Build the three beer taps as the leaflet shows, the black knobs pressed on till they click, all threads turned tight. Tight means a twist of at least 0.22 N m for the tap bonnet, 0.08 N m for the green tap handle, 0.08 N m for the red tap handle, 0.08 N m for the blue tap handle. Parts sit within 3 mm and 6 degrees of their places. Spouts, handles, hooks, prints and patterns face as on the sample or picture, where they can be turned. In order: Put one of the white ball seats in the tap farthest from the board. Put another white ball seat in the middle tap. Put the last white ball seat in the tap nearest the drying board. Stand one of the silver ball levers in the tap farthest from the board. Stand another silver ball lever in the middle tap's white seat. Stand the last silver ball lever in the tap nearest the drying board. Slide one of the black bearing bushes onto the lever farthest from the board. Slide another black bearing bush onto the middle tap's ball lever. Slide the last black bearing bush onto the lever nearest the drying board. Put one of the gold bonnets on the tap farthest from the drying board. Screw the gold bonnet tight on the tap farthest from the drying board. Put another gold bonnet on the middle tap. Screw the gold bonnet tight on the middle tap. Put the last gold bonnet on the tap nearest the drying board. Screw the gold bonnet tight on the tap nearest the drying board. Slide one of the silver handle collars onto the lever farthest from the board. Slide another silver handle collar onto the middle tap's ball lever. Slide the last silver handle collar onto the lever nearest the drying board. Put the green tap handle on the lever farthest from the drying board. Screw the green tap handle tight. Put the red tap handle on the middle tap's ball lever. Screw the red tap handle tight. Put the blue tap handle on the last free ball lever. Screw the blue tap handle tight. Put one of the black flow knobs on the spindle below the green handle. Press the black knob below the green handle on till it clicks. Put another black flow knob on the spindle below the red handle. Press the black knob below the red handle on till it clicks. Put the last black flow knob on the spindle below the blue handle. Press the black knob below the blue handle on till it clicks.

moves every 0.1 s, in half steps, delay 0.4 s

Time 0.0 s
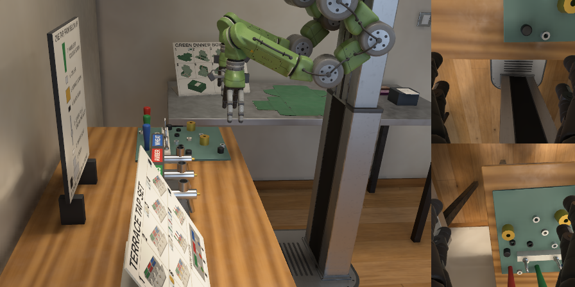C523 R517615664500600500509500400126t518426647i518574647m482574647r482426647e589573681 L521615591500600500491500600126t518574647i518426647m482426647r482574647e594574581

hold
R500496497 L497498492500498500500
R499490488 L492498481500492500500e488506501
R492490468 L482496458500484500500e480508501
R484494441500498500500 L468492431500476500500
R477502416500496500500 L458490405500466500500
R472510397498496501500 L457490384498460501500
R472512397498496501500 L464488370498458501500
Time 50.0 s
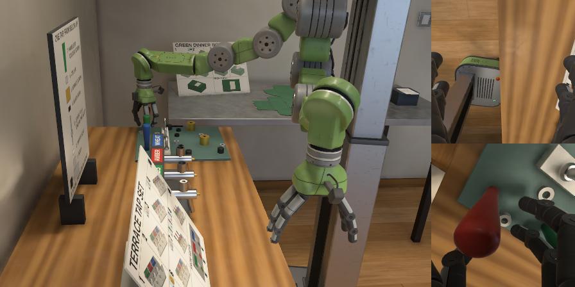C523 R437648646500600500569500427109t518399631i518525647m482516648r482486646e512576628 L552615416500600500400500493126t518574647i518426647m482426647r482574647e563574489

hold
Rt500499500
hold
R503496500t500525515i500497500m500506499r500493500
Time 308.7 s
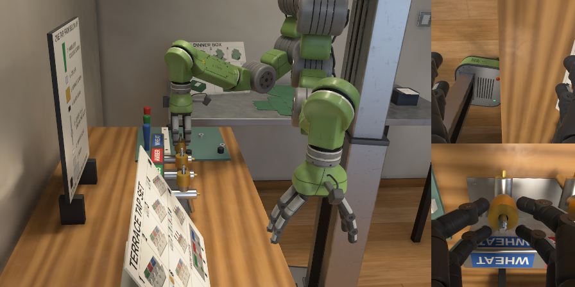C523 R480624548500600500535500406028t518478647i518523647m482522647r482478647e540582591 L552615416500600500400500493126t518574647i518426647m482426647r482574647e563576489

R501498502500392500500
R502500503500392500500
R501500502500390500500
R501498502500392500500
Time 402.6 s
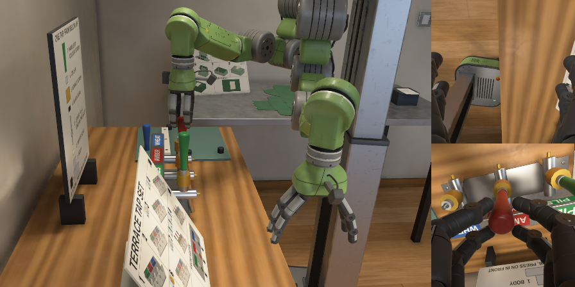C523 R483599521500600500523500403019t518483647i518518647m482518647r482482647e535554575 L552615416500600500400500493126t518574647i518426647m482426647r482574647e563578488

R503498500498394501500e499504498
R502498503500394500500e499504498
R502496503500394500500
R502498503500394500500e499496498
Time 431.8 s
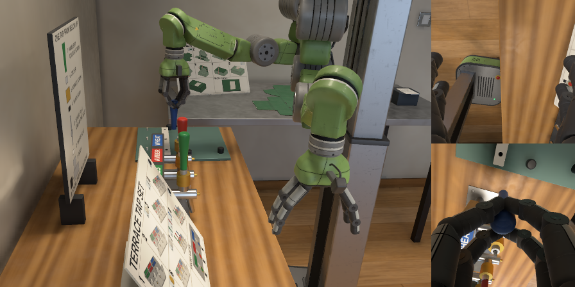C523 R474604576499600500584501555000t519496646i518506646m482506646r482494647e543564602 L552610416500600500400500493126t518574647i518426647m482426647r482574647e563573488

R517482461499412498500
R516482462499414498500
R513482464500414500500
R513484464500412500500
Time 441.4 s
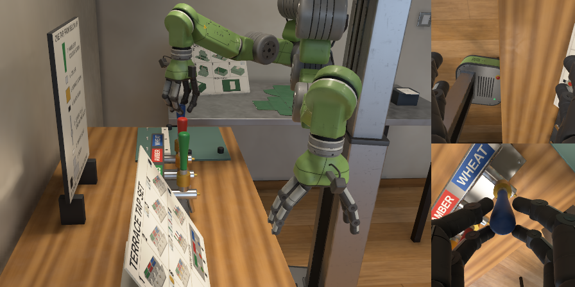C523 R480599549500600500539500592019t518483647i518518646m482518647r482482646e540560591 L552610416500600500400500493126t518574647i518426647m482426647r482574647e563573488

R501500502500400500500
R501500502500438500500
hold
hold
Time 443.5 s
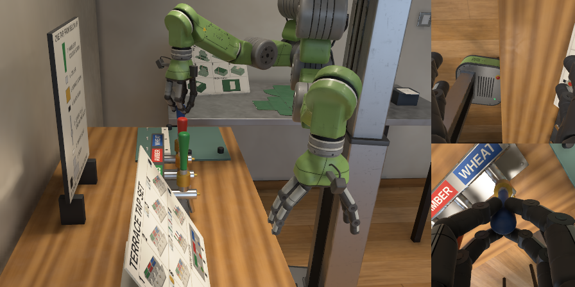C523 R480599549500600500576500565000t519494645i518508645m482505645r482494646e539563590 L552610416500600500400500493126t518574647i518426647m482426647r482574647e563573488

R501498502500606500500e499496498
R502498503500606500500e499498498
R502498503500608500500e499498498
R502498503500608500500e498500497
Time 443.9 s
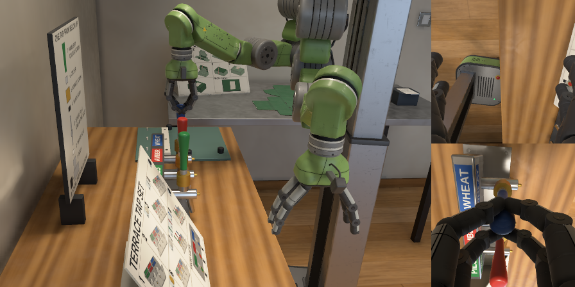C523 R480599548500600500600500500000t520496644i518507645m482505645r482494645e539563590 L552610416500600500400500493126t518574647i518426647m482426647r482574647e563573488

R502498503500606500500e498500497
R502498503500606500500e499498498 L502498503
R502498503500606500500e499498498
R502498503500606500500e499498498
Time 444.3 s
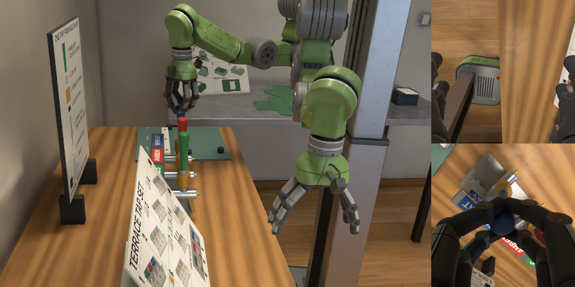C523 R480599548500600500561500421000t520496645i518507645m482505645r482494646e539563590 L552610416500600500400500493126t518574647i518426647m482426647r482574647e563573488

R502498503500608500500e499498498
R502498503500608500500e499498498
R502498503500606500500e500498500
R504498502500606500500e500500500
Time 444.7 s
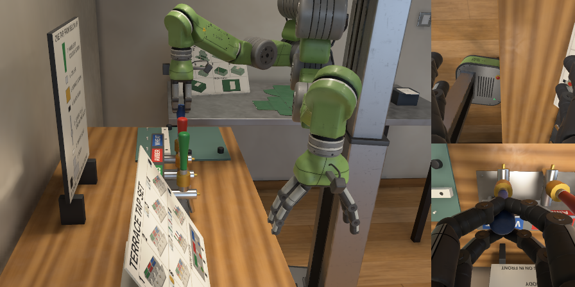C523 R480600548500600500485500401000t520496644i518507645m482505645r482494646e539563590 L552610416500600500400500493126t518574647i518426647m482426647r482574647e563573488

R504498502500606500500e499502498
R504496502498606501500e500500500
R504496502498608501500
R504498502500600500500
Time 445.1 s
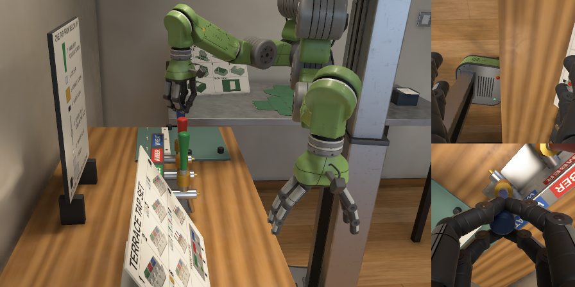C523 R480600549501600500424501435000t520496644i518507645m482505645r482494646e539563590 L552610416500600500400500493126t518574647i518426647m482426647r482574647e563573488

R504498502500562500500
hold
Rt499511494i500481490m500480489r500520489
R503496500500500500500t499509496i500483492m500482491r500518491
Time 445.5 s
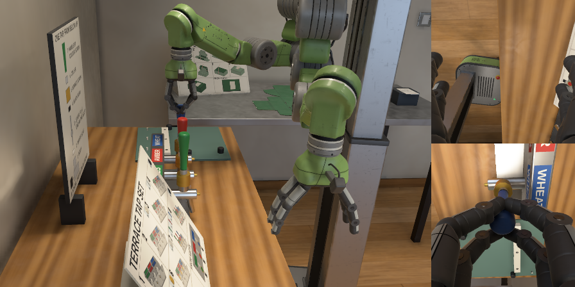C523 R480600549500600500402501519000t520496644i518507645m482505645r482494646e539565590 L552610416500600500400500493126t518574647i518426647m482426647r482574647e563573488

Rt498511494i500481490m500480489r500520489
Rt498513493i500479488m500477487r500523487
Ri500478488m500476487
Rt499507495i500485492m500484491r500516491
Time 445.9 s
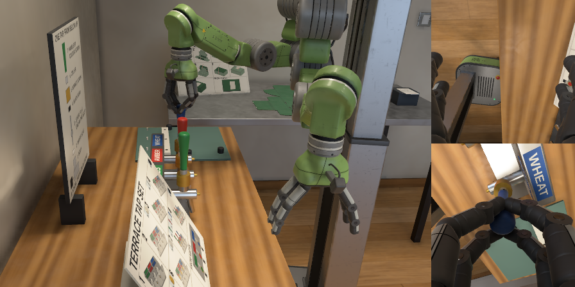C523 R480600549500600500404500528000t520496645i518507645m482505645r482494646e539565590 L552610416500600500400500493126t518574647i518426647m482426647r482574647e563573488

Rt499495500i500499498m500500498r500501498
R504498502500498500500t499487502i500509501m500511501r500490501
Rt499486503i500511502m500513502r500488501
Rt498487502i500511502m500513502r500487501
R501498502500490500500t499495501i500506501
R501498502500454500500t499500500i500501500m500502500r500498500
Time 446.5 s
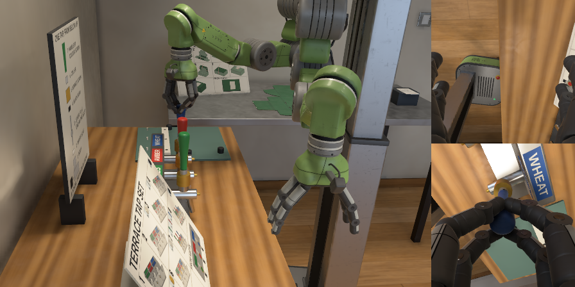C523 R480600549501600500404501528001t520492645i518509645m482507645r482492645e539565590 L552610416500600500400500493126t518574647i518426647m482426647r482574647e563573488

R501500504498416501500t500502500m500499500r500501500
R502500503498398501500
R502498503500394500500
R504498502500394500500m500499500
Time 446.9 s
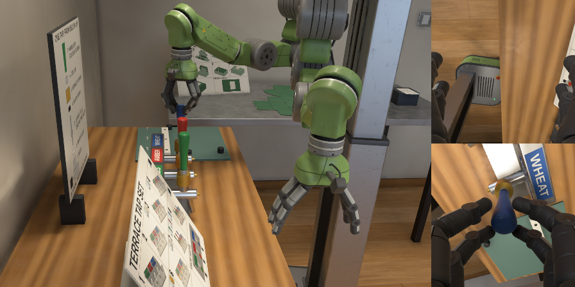C523 R480599548501600500402501520022t518480647i518519647m482519647r482481646e539564590 L552610416500600500400500493126t518574647i518426647m482426647r482574647e563573488

R503498500500394500500
R501500502500394500500e499494498
R501498502500394500500e498502497
R502498503500394500500e499504498
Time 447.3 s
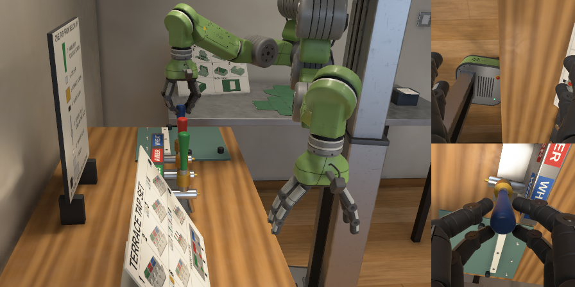C523 R480599549500600500422500438020t518482647i518518647m482518647r482482646e540560591 L552610416500600500400500493126t518574647i518426647m482426647r482574647e563573488

R502498503500394500500
R502500503500394500500
R503498500500392500500
R503498500500394500500
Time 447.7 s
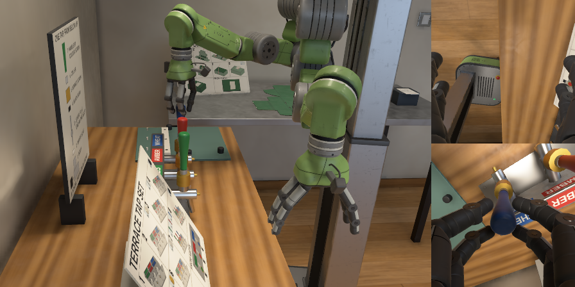C523 R480599549500600500491500400020t518482647i518518647m482518647r482482646e540560591 L552610416500600500400500493126t518574647i518426647m482426647r482574647e563573488

R501498502500394500500
R502498503500394500500
R502500503500394500500
R502500503500394500500
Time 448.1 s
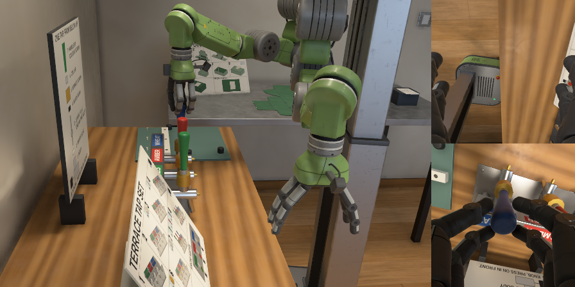C523 R480599549500600501566500425020t518482647i518518647m482518647r482482646e541556591 L552610416500600500400500493126t518574647i518426647m482426647r482574647e563573488

R502498503500394500500
R501498502500394500500
R503498500500394500500
R504498502499394498500
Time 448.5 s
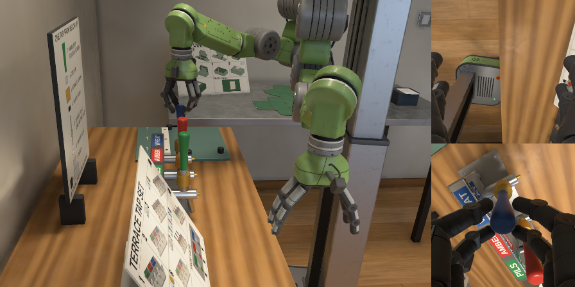C523 R480599549500600501600500496020t518482647i518518647m482518647r482482646e541556591 L552610416500600500400500493126t518574647i518426647m482426647r482574647e563573488

R502500503499394498500
R501500502498394501500
R501498502498392501500
R502498503500392500500
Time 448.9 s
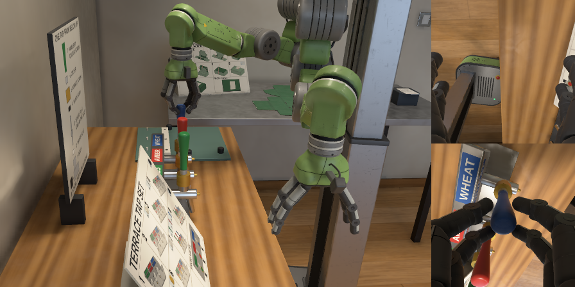C523 R480599549500600501578500562020t518482647i518518647m482518647r482482646e541556591 L552610416500600500400500493126t518574647i518426647m482426647r482574647e563573488

R502498503500394500500
R504498502500394500500
R503498500500402500500
R501500502500440500500
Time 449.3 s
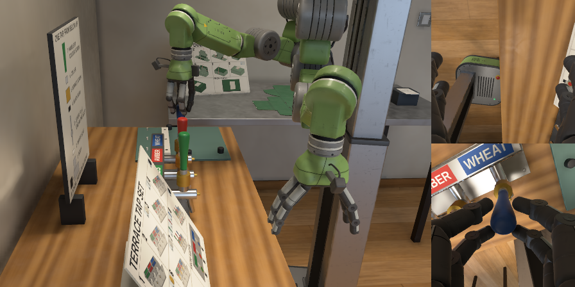C523 R480599549500600500509500600020t518482647i518518647m482518647r482482646e541556591 L552610416500600500400500493126t518574647i518426647m482426647r482574647e563573488

R502500503498478501500
R502498503
hold
Rt500503500i500497500m500497500r500502500e491518495
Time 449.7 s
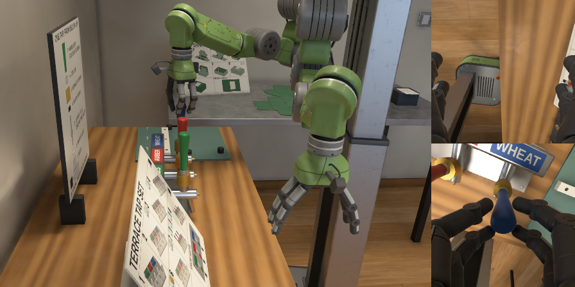C523 R480599548500600500439500580020t518482647i518518647m482518647r482482646e541556591 L552610416500600500400500493126t518574647i518426647m482426647r482574647e563573488

Rt500506500i500495500m500495500r500504500e492518493
R501500502500502500500i500495500m500495500r500504500
Rt500506500i500495500m500495500r500504500e495508497 Le499498498
R502498503500508500500t500506500i500495500m500495500r500504500
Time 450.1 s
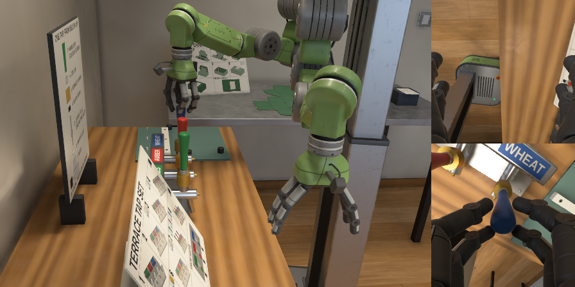C523 R480599549500600500436500577019t518482647i518518647m482518647r482482646e541557591 L552610416500600500400500493126t518574647i518426647m482426647r482574647e563573488

R502498503500546500500t500503500i500495500m500495500r500504500
R502498503500586500500t500500499i500495500m500499500r500504500
R502498503500602500500i500500499r500505500
R501500502500604500500t500506498i500495498m500494498r500504499
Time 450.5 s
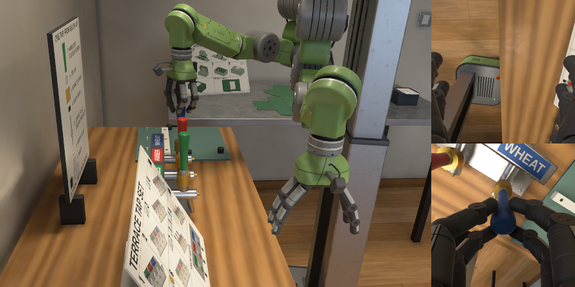C523 R480600549500600500437500578008t518489647i518513647m482512647r482486646e541559591 L552610416500600500400500493126t518574647i518426647m482426647r482574647e563573488

R503500500500604500500t500513495i500486493m500484493r500513494
R504498502500606500500t500519492i500477488m500475487r500521488e500502500
R502498503500606500500t500519490i500475486m500473485r500523486e504494502
R502498503500606500500t500517491r500522488
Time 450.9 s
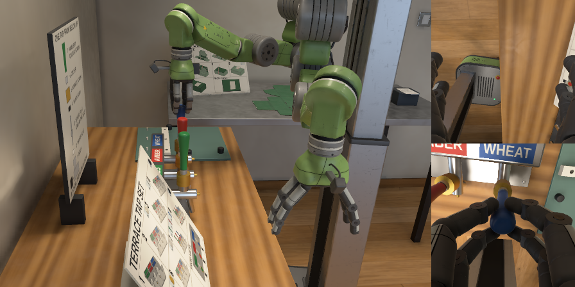C523 R480599549500600500505500600004t518489647i518510646m482511647r482490647e539563590 L552610416500600500400500493126t518574647i518426647m482426647r482574647e563573488

R501498502500606500500e498502497
R501496502501604502500i500477487e498498497
R501498502501604502500e500498497
R501498502500606500500e499496498
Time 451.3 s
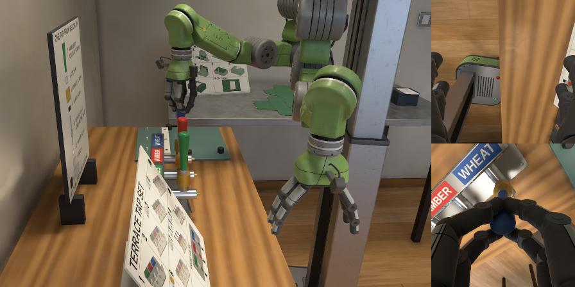C523 R480600549500600500576500565000t519495645i518506645m482505645r482493645e539564590 L552610416500600500400500493126t518574647i518426647m482426647r482574647e563573489

R502496503500606500500t499515492e499496498
R501498502500606500500e499498498
R501498502500606500500e499498498
R502496503500606500500e499498498
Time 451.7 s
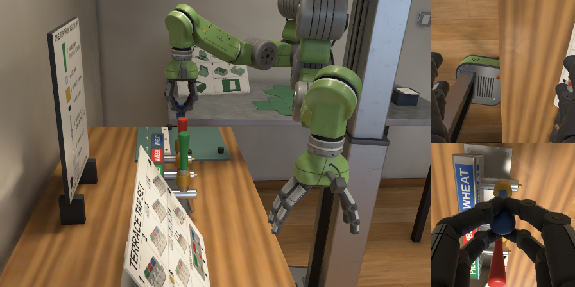C523 R480600549500600500600500491000t520495645i518506645m482505645r482493645e539564590 L552610416500600500400500493126t518574647i518426647m482426647r482574647e563572489

R502498503500606500500e499498498
R502498503500606500500e499498498
R502496503501606502500e499498498
R502498503501606502500e499496498
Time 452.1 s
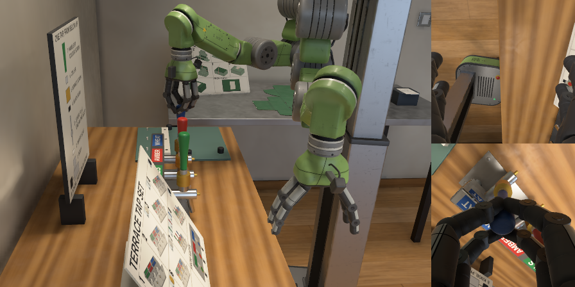C523 R480600548500600500570500429000t520495645i518506645m482505645r482493645e539564590 L552610416500600500400500493126t518574647i518426647m482426647r482574647e563573489

R502498503498606501500e499498498
R502496503498606501500e499500498
R502496503500604500500e498500497
R502498503500606500500e499498498
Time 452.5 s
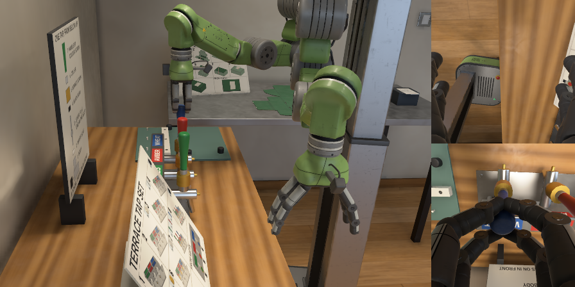C523 R480600548500600501487501401000t520495645i518506645m482505645r482493645e539563590 L552610416500600500400500493126t518574647i518426647m482426647r482574647e563572489

R504498502500606500500e500496500
R504496502500606500500e499500498
R504496502500606500500e499504498
R504496502498598501500
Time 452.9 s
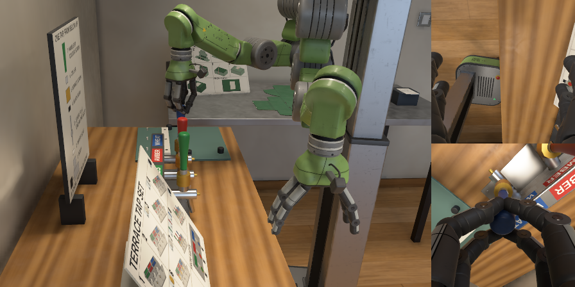C523 R480600549500600500420501440000t520495645i518506645m482505645r482493645e539563590 L552610416500600500400500493126t518574647i518426647m482426647r482574647e563573489

R504496502498560501500
R504496502500522500500
Rt499513494i500480490m500481490r500518491
Rt499514493i500478488m500479488r500520489
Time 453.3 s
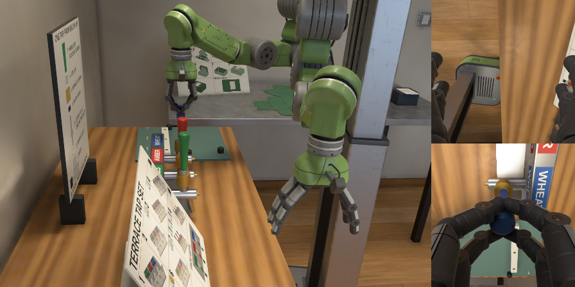C523 R480600549501600500400501506000t520495645i518506645m482505645r482493645e539565590 L552610416500600500400500493126t518574647i518426647m482426647r482574647e563573489

Rt499515492i500477487m500478487r500521488
R503498500500498500500t499509495i500484492m500485492r500514493
Rt499496499i500499498m500500498r500500499
R504496502500498500500t499488501i500510501m500511501r500491501
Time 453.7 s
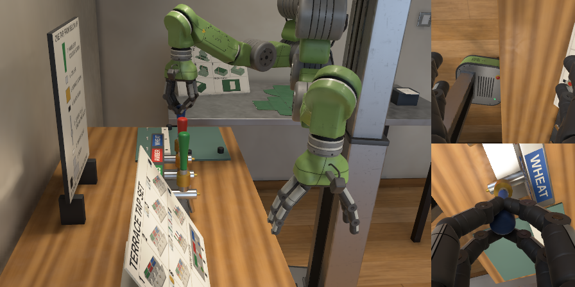C523 R480600549500600500403500524000t520495645i518507645m482505645r482493645e539565590 L552610416500600500400500493126t518574647i518426647m482426647r482574647e563573489

Rt499487501i500512501m500513501r500489501
R501498502500498500500t499487502i500512502m500513502r500488502
R502500503500490500500t499495501r500493501
R502500503500456500500t499500500i500502500m500502500r500498500
R502500503500418500500t500502500i500499500m500499500r500501500
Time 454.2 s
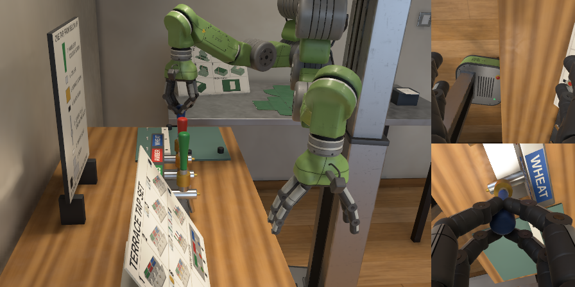C523 R480600549501600500403501523005t519489646i518510645m482510645r482490645e539565590 L552610416500600500400500493126t518574647i518426647m482426647r482574647e563573488

R501498502500398500500
R501498502498396501500
R504498502498396501500
R504500502500396500500
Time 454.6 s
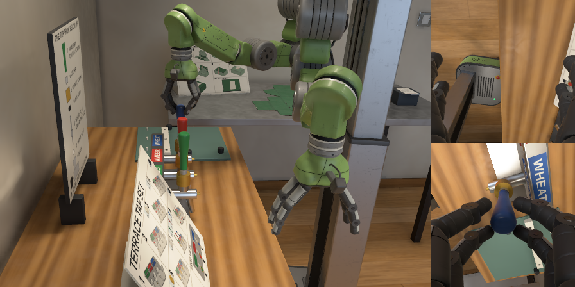C523 R480600549501600500400501499021t518481647i518519647m482519647r482481646e539563590 L552610416500600500400500493126t518574647i518426647m482426647r482574647e563573489

R501498502500396500500e500492500
R501498502500396500500e499502498
R501500502500396500500e500502500
R501498502500396500500e499498498
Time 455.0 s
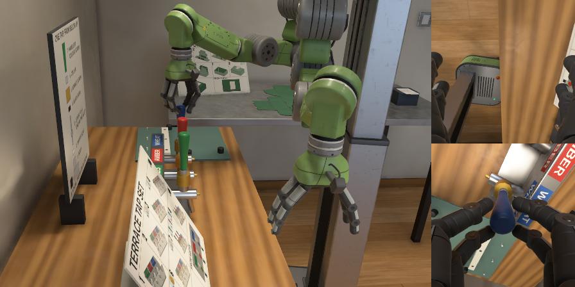C523 R480600549500600500438500421019t518482647i518518647m482518647r482482646e540560591 L552610416500600500400500493126t518574647i518426647m482426647r482574647e563573488

R502498503500396500500e500500500
R504498502500396500500e501500502
R502498503500396500500e500500500
R502500503500396500500e500502500
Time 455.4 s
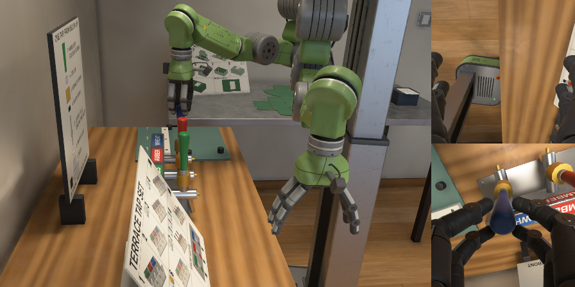C523 R480600548500600500513500401019t518482647i518518647m482518647r482482646e540560591 L552610416500600500400500493126t518574647i518426647m482426647r482574647e563573488

R501500502500396500500e500502500
R501498502500404500500e500502500
R503498500500440500500
hold
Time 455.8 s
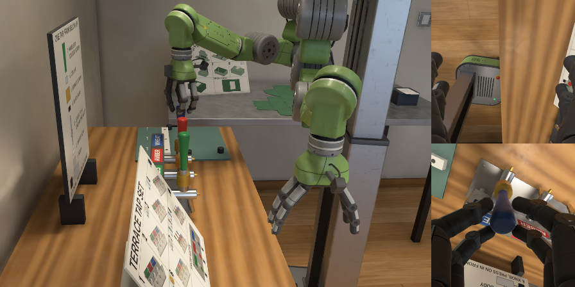C523 R480600549500600500573500432019t518482647i518518647m482518647r482482646e540560591 L552610416500600500400500493126t518574647i518426647m482426647r482574647e563573488

R502498503
hold
Rt500503500i500497500m500497500r500502500
Rt500505500i500495500m500495500r500505500
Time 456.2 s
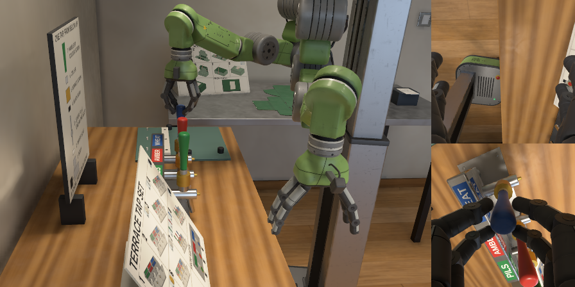C523 R480600548500600500598500481019t518482647i518518647m482518647r482482646e540560591 L552610416500600500400500493126t518574647i518426647m482426647r482574647e563573488

Rt500505500i500495500m500495500
Rt500505500i500494500m500495500r500505500
R501498502498508501500t500505500i500494500m500495500r500505500
R501498502498544501500t500505500i500494500m500495500r500505500
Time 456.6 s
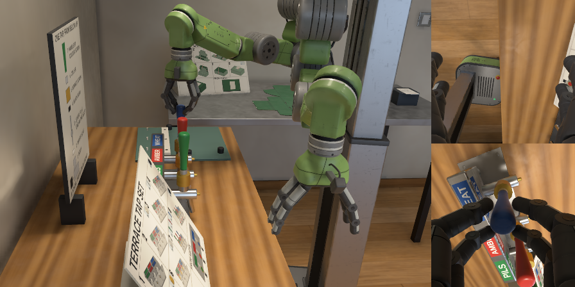C523 R480600549500600500598500481017t518484647i518517647m482517647r482483646e540560591 L552610416500600500400500493126t518574647i518426647m482426647r482574647e563573488

R504500502500582500500t500506500i500494500m500494500r500505500
R504500502500600500500t500502499i500497499m500498499r500501500
R501500502500602500500t500508496i500487494m500487494r500512495e496508498
R501500502500602500500t500515491i500477487m500477487r500522488
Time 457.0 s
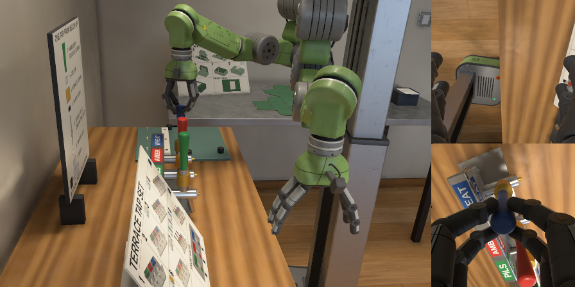C523 R480600549500600500597500474005t518490647i518511647m482512647r482489647e540561591 L552610416500600500400500493126t518574647i518426647m482426647r482574647e563573488

R501500502500602500500t500520489i500471482m500471483r500528483e498502497
R502498503500604500500t499519490i500472483m500473484r500527484e499498498
R502498503500604500500e499498498
R502498503500602500500e499498498
